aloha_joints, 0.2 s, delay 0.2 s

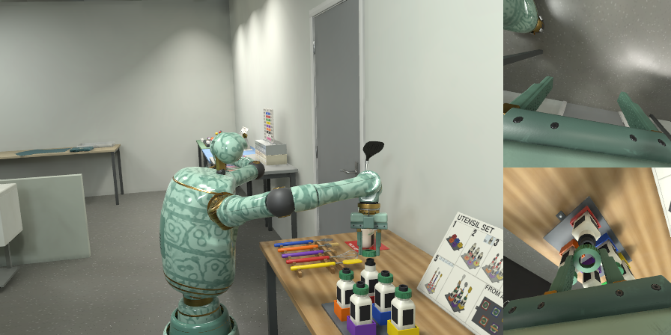R joints 142 63 -125 76 -124 122 -99, 523 -523 991, -7 -15 -99, 90 -43 0, 42. L joints 109 34 75 94 40 128 5, 196 676 965, 0 0 -100, 0 100 0, 110. Torso joints 207. Base. Camera -64 -1811 1502, 17 97 -16, 98 -18 -5
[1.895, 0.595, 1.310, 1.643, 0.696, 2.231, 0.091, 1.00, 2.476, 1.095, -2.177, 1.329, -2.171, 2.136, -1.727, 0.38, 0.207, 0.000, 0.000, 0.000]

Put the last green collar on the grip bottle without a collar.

[1.895, 0.594, 1.310, 1.643, 0.696, 2.231, 0.091, 1.00, 2.466, 1.115, -2.160, 1.370, -2.182, 2.096, -1.691, 0.29, 0.207, 0.000, 0.000, 0.000]
